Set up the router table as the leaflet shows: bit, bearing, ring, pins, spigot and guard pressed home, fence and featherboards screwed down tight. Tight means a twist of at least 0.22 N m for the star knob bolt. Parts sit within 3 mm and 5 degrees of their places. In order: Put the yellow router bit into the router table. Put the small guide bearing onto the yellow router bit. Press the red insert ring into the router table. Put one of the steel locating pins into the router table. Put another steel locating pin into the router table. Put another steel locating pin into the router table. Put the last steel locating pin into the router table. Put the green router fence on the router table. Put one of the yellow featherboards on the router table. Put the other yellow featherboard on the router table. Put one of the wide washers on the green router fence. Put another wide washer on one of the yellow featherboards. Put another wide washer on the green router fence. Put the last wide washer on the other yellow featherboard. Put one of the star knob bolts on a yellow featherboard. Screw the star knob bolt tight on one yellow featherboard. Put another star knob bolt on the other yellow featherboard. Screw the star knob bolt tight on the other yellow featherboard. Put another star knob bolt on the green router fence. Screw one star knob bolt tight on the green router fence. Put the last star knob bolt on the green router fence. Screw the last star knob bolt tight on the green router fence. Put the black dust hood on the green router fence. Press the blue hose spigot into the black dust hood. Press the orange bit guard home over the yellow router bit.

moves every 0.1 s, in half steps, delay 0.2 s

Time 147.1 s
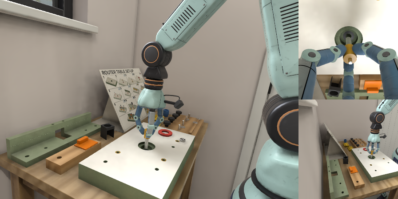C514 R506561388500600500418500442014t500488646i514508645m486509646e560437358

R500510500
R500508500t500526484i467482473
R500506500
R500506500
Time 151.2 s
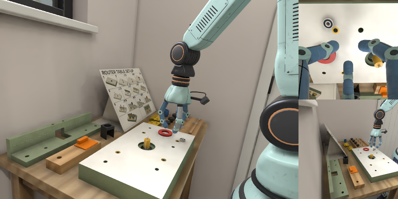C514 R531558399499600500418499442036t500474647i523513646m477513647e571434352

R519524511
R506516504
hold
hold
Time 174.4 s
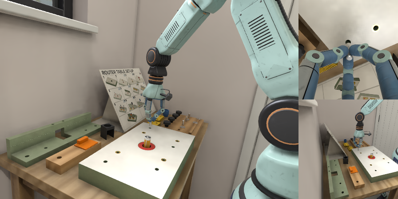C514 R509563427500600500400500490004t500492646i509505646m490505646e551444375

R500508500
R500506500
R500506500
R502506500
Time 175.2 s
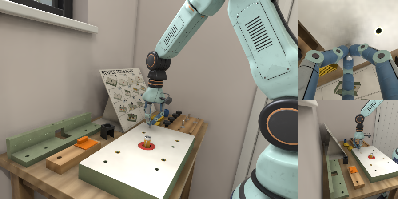C514 R510566428500600500400500490004t500492646i509505646m490506646e550445377

R500512500t500517490i477487483m524487483
R500512500
R500514500
R500516500
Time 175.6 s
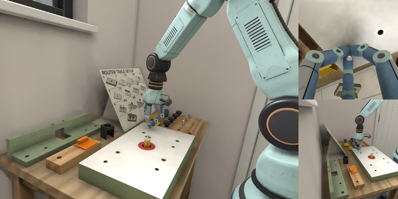C514 R510568428500600500400500490003t500492646i509505646m490505646e549446377

R500518500
R500516500
R502518500
R500520500
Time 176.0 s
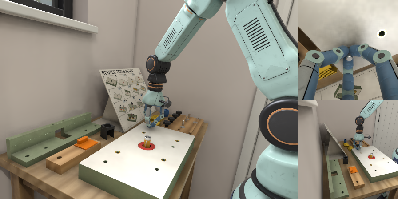C514 R510569428500600500400500490003t500492646i509505646m490505646e548446378

R500524500t500518489m523487484
R500500500
hold
hold
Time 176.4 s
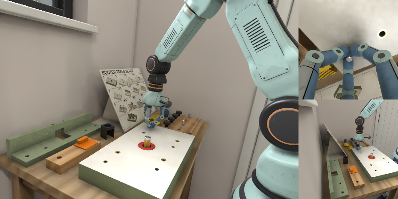C514 R510570428499600500400499490003t500493645i509505645m491505645e548447378

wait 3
Rt500510495i487492492m514492492
R500502500t500501500i499499500m502499500
R500498500t500498500i502501500m498501500
R500494500t500496500i503502500m497502500
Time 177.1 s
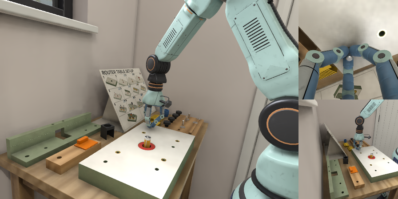C514 R510569428500600500400500490003t500492646i509505646m490505646e548446378

R502480500t500490499i508504499m492504499
R504460502t500488500i510506500m491506500
R511436507i507504500m494504500
R521420516i503502501
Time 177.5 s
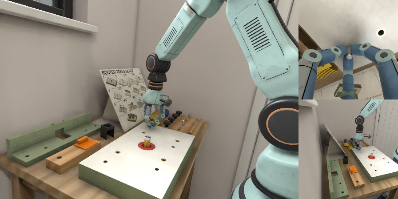C514 R510567428500600500400500490012t500487646i512507646m487507646e549446377

R541428531
R558446544
R570474553
R577498558
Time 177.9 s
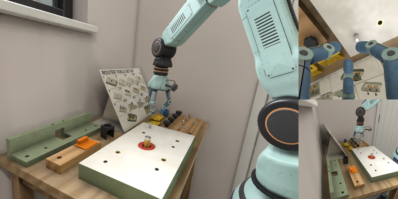C514 R515552431499600500400499490028t500478646i519511646m481511646e556441372

R577516558
R577524558
R577530558
R575534554
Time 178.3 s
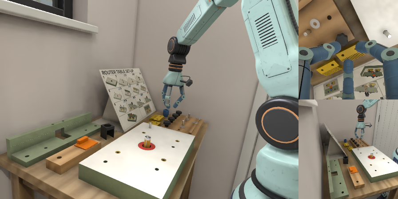C514 R531550443499600499400499490028t500478646i519511646m481511646e560441376

R562542545502500498500
R547546534
R528540522
R511530509
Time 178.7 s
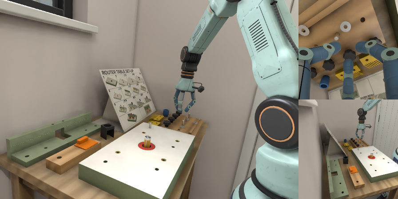C514 R547557455499600499400499490028t500478646i519511646m481511646e561444386

R502516502
R500506500
hold
hold
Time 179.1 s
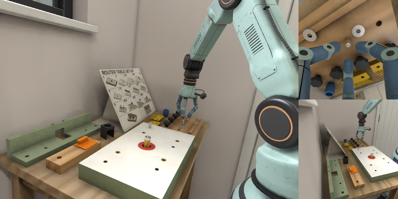C514 R551564458500600500400500490028t500478646i519511646m481511646e561447391

R500520500
R500540500
R500544500
R500534500
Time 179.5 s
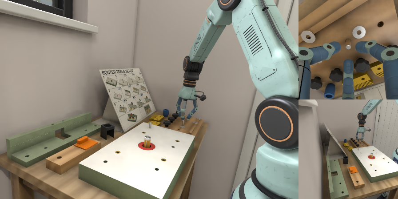C514 R551567458500600500400500490028t500478646i519511646m481511646e561448392

R500520500
hold
hold
hold
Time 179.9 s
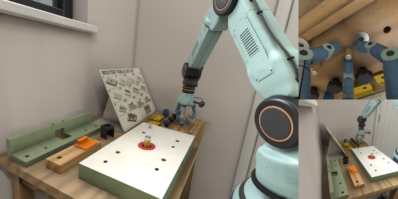C514 R551573458500600500400500490028t500478646i519511646m481511646e560450396

Rt500504500i496498500m503498500
hold
Rt500504500i496498500m503498500
Rt500504500i496497500m504498500
Rt500504500i496497500m504498500
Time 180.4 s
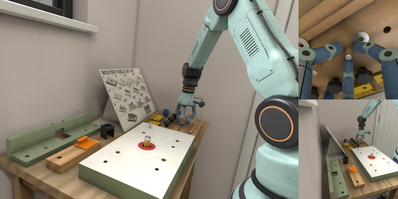C514 R551573458500600500400500490022t500481646i516510647m483510646e560450396

Rt500504500i496497500m504498500
Rt500504500i495498500m504498500
Rt500504500i495498500m504498500
Rt500504500i495498500m504498500
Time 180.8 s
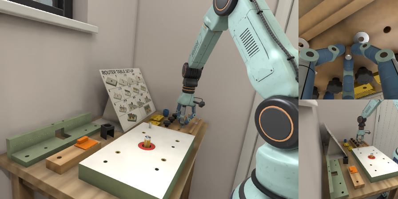C514 R551573458500600500400500490013t500486646i512507647m487508646e560450396

Rt500504500i497498500m504497500
Rt500503498i494496496m505497497
Rt500510494i485491490m513492491
Rt500515490i479488484m520488485
Rt500513493i483491489m516491490
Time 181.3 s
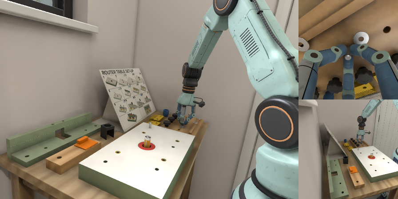C514 R551573458500600500400500490007t500489647i509505648m490506647e560450396

R500490500t500512494i484491489
R500474500
R497460488
R491452467
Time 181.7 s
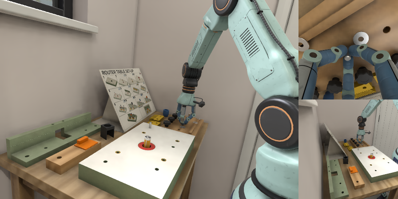C514 R551572458500600500400500490004t500490646i508504646m490506646e560450395

R481454443
R476464420
R471476408t500513493i483491489m517490489
R470484404t500514492i482490488m518490488
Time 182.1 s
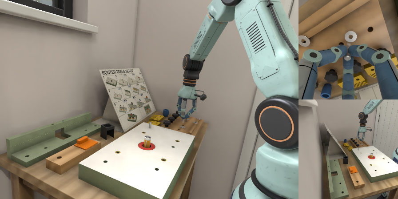C514 R549563451500600500400500490004t500489646i508504646m490506646e561444385

R470488402t500515491i480489486m520489486
R470490404t500517490i478488484m522487484
R470490404
R468490402
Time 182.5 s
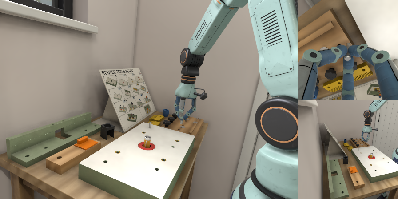C514 R542559430500600501400500490004t500490646i508504646m491506646e563438369

R468490402
R470494402
R473502408
R474512420
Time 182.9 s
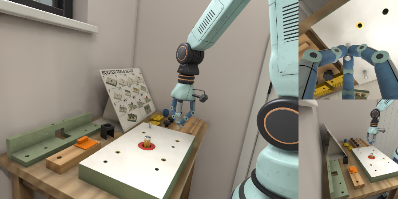C514 R535556409501600501400501490004t500490645i508504646m491506646e569434355

R479522441
R489526469
R497522488
Rt500514492i481489487m519489487
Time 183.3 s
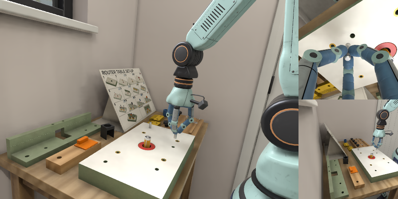C514 R530559392500600501400501490004t500490645i508504646m491506646e574433350

Rt500511494i485492490m515491490
hold
R498500500
R498504500
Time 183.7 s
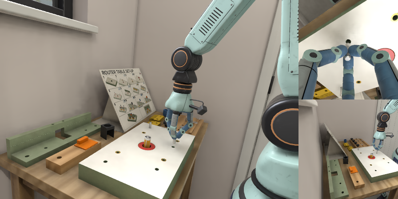C514 R530562390500600500400500490004t500490646i508504646m490506646e572433352

R500508500
R500510500
R500510500
R500510500
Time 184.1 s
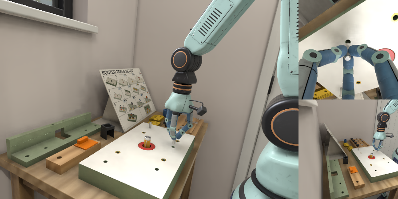C514 R530562390500600500400500490004t500490646i508505646m490506646e571434352

R500510500
R500508500
R500508500
R500508500
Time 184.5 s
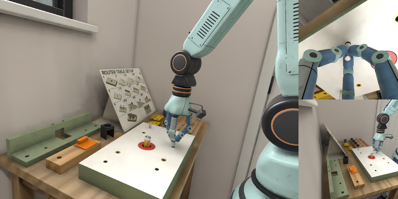C514 R529565390500600500400500490004t500490646i508505646m490506646e570434354

R500506500
R500508500
R500510500
R500510500t500513493i483491489m517490489
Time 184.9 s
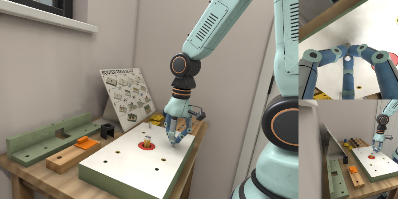C514 R529566390500600500400500490004t500490646i508505646m490506646e568434355

R500510498t500515491i481489486m520489486
R500510498t500517490i478488484m522487484
R500512500
R500514500
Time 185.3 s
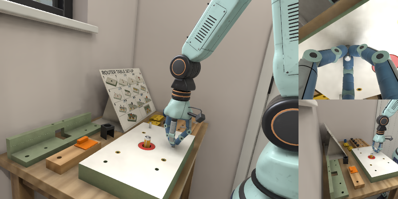C514 R529568390500600500400500490004t500490645i508504646m491506646e567435356

R500516500
R500516500
R500514500
R500518500
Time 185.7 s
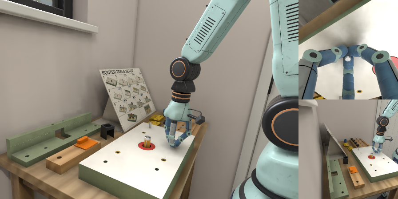C514 R529569390500600500400500490003t500490645i507504646m491506645e566435357

R500520500i478487484
R498500500
hold
hold
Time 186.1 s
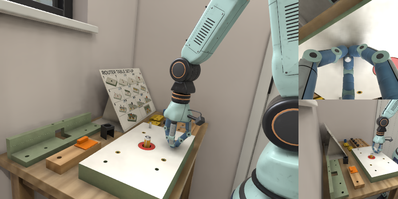C514 R529570390500600500400500490003t500490645i507504645m491506645e565435357

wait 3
R500502500t500513493i483491488m517490489
R500500500t500504498i494497497m506497497
R500498500t500499500i501500500m499500500
R500492502t500497500i503501500m497501500
R502474504t500495500i504502500m496502500
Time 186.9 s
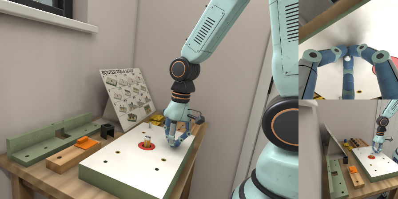C514 R529569390500600500400500490005t500489646i508504646m490506646e566435356

R503452508t500490500i510506500m491505500
R510434525i511507500m493504501
R516428549t500495501i507505500
R524446574
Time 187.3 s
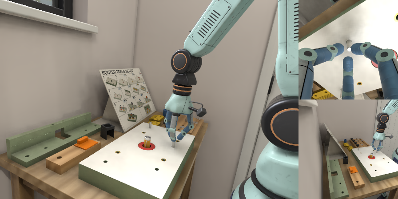C514 R530562392500600500400500490020t500481646i515508646m484509646e570434353

R531472592i499500500
R534494600
R534508604
R534514604
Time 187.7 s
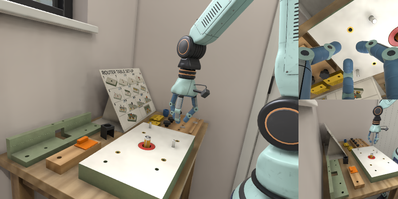C514 R536552408499600500400499490028t500478647i519511646m481511647e572433351

R534516604
R536516601
R536516601
R534516602
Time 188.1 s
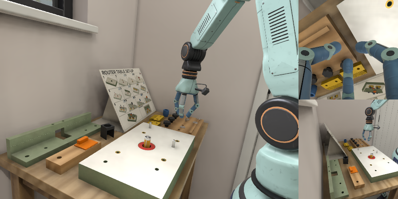C514 R543554431500600499400500490027t500479647i519511646m481511647e565436365

R534516600
R534516602
R534518600
R531522592
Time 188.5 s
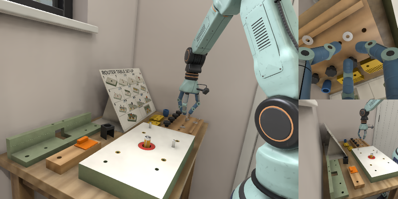C514 R551557453500600499400500490027t500479647i519511646m481511647e563442382

R526524578
R518524555
R511522531
R505514514
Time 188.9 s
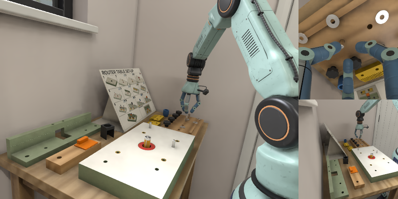C514 R557562471500600499400500490027t500479647i519511646m481511647e564450398

hold
hold
hold
R498522500
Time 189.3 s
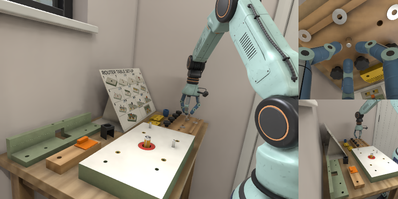C514 R558564474500600500400500490027t500479647i519511646m481511647e564453402

R498540498
R500542500
R500534500
R500520500
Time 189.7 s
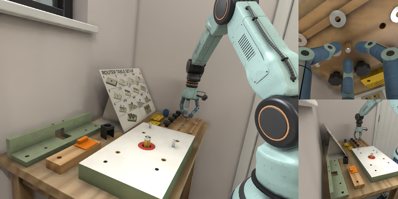C514 R558570474500600500400500491027t500479647i519511646m481511647e563455404

hold
hold
hold
Rt500505500i496498500m504498500
hold
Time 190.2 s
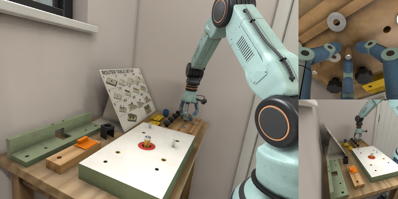C514 R558573474500600500400500491027t500479647i519511646m481511647e563457406

Rt500506500m505498500
Rt500506500i496498500m505498500
Rt500505500i496498500m504497500
Rt500506500i496498500m504497500
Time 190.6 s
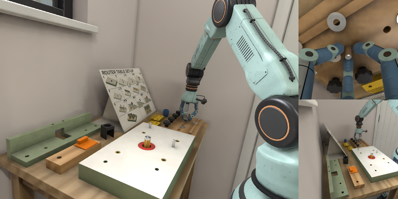C514 R558573474500600500400500490018t500484647i515509646m485509647e563457406

Rt500506500i496497500m505497500
Rt500506500i496497500m505497500
Rt500500499i496497500m501500499
Rt500506497i495497497m506496496
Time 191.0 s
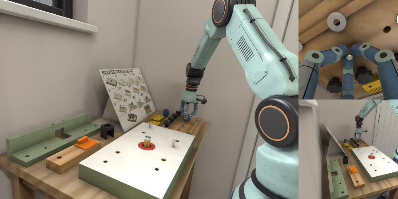C514 R558573474500600500400500490007t500490648i511507647m489506647e563457406

Rt500513492i486492490m515491489
Rt500519489i480489485m522488485
R500490500t500515492i484491490m518490489
R500472500i485491490
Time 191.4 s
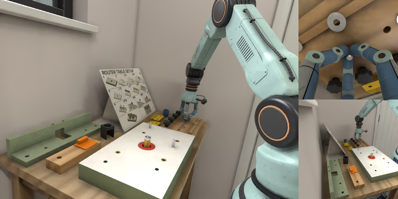C514 R558573474500600500400500490004t500491647i510506646m490505646e563457406

R495454486t500513493
R487442465
R477446440
R469460418t500514492i484490489m518489488
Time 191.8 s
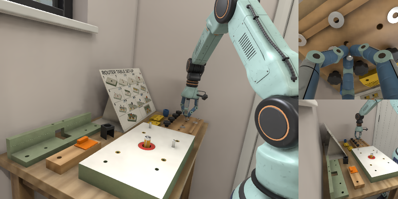C514 R557566472500600500400500490004t500492646i509506646m490505646e563454402

R464478405
R462488397t500516491i482489487m521488486
R462494399t500518489i479488485m523487484
R462496397t500519489i478487484m524487483
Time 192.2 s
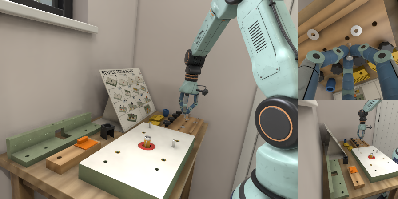C514 R550558453500600501400500490004t500492646i509506646m490505646e562444386

R462496397
R462496397
R462496397
R462496399
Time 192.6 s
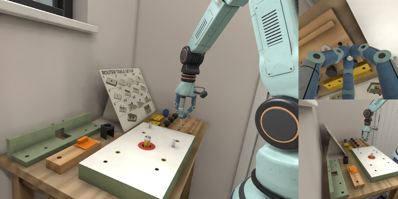C514 R542557430500600501400500490003t500493646i509506646m491505646e563438370

R462496397
R462496395
R460496395
R460496395
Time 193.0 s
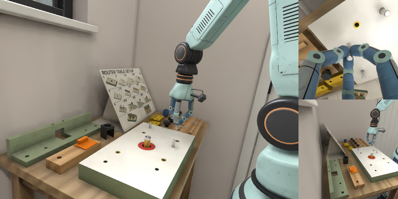C514 R534556408501600501400501490003t500493646i509506646m491505646e568435356

R460496395
R462496397
R462496397
R460498395
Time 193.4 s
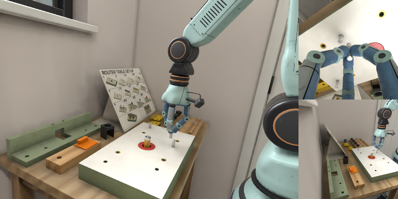C514 R525556385501600502400501490003t500493646i509506646m491505646e576433349

R462506403
R467518410
R475526434
R485530463
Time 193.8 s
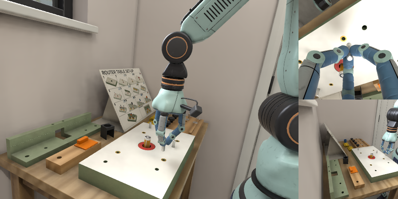C514 R517556364500600502400501490003t500493646i509506646m491505646e578433351

R493524487
Rt500515491i481489487m521488486
Rt500512493i485491490m517490489
R500500500498500500500
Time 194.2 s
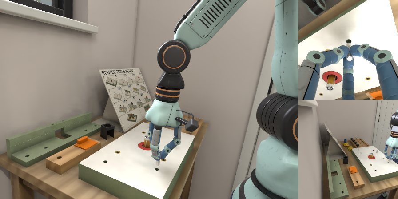C514 R514562356500600501400500490003t500493646i509506646m491505646e572434353

hold
hold
R500502500
R500506500
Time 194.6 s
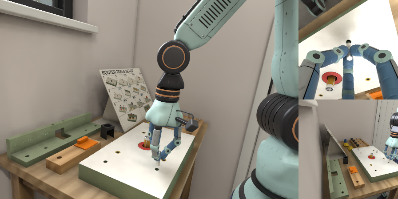C514 R514562356500600500400500490004t500492646i509506646m491505646e571434353

R498510502
R498512502
R500510502
R500508502
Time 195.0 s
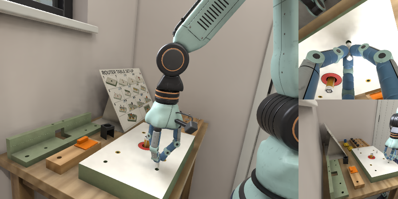C514 R514563357500600500400500490004t500492646i509506646m491505646e570434353

R500508500
R500508500
R500506500
R500506500
